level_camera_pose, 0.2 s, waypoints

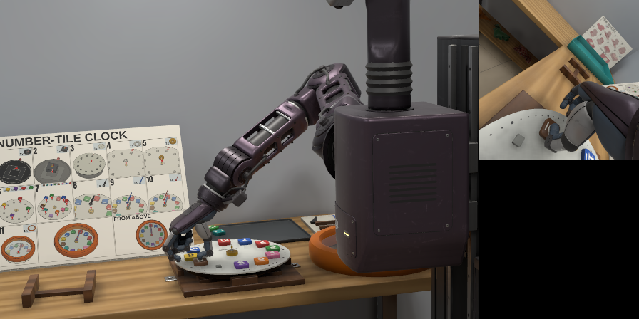R -116 451 1472, -1 100 0, -98 -1 -22, 18, tips 14 18 90, 14 61 91, 6 37 61, -8 34 54, -18 33 49. Base. Camera 1276, -1 17 99, 100 4 0
R471613618499600500402499478018t500500500i500500500m500500500r500500500l500500500 B500500500

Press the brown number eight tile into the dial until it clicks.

R471615618499600500402499478018t500499500m500500501r500500502
